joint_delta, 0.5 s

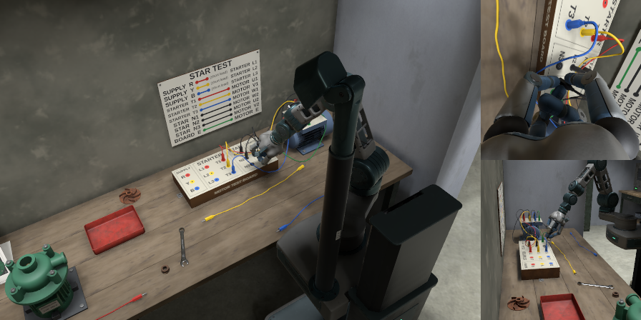R joints 62 -81 19 127 3 0 47, 571 -9 882, 53 14 -83, 76 -51 40, 0, tips 0 -16 157, 23 0 160, 0 -24 98, 0 0 147. Torso joints 571. Base. Camera -532 624 2006, 67 -32 -67, -49 -87 -7

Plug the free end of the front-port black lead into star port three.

R495496528481500486512500t500500500i483500492m500500500r507500495 B500500500
